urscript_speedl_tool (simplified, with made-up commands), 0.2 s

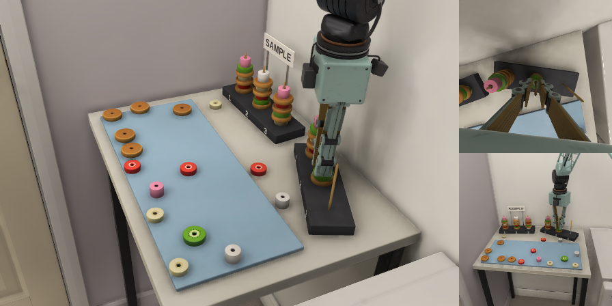R 199 586 793, 0 100 0, 0 0 -100, 21. Camera 659, 1 58 81, 100 -2 0

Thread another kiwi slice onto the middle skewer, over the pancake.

speedl(in_tool([-0.156, -0.039, -0.021, -0.01, -0.02, -0.22]), a=5)
rq_move(188)
